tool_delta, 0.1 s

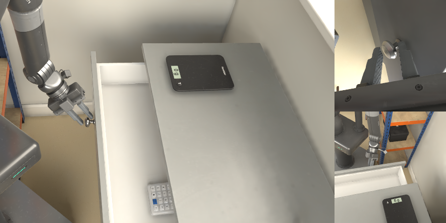R -127 983 730, 60 79 -14, 78 -54 31, 28. Camera 1046, 12 77 62, 99 -15 0

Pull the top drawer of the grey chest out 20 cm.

R501500496499500500508
